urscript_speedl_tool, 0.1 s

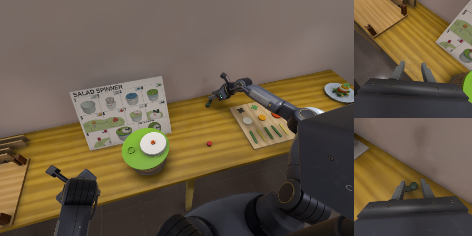R 195 787 821, -58 71 41, 57 0 82, 41. L -379 655 238, -53 76 37, 57 0 82, 45. Base. Camera 840, -2 77 64, 100 2 0

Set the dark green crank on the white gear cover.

speedl(in_tool([-0.035, 0.000, 0.033, 0.00, 0.00, 0.00]), a=5) # right
rq_move(159) # right
speedl(in_tool([0.000, 0.000, 0.000, 0.00, 0.00, 0.00]), a=5) # left
rq_move(151) # left
set_base([0.000, 0.000, 0.00])
